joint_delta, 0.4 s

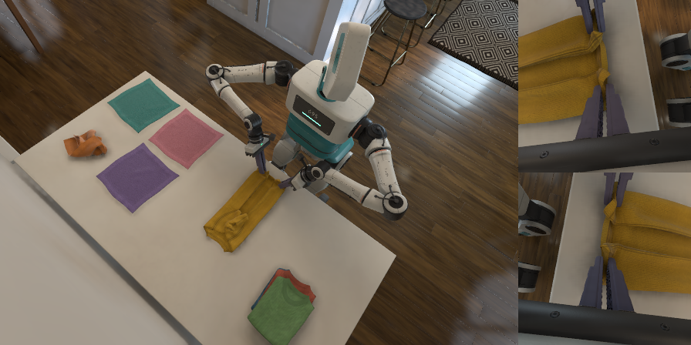R joints 76 51 -88 133 -107 61 -14, 355 -57 823, 15 47 -87, 98 7 20, 7. L joints 95 50 -109 138 -114 51 6, 346 60 822, 21 -44 -87, -98 -7 -20, 6. Torso joints 280. Base. Camera 970 332 2128, -40 -26 -88, -67 73 9

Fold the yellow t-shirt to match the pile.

R534491530476582529474501 L539496530483597522464499 B500500500
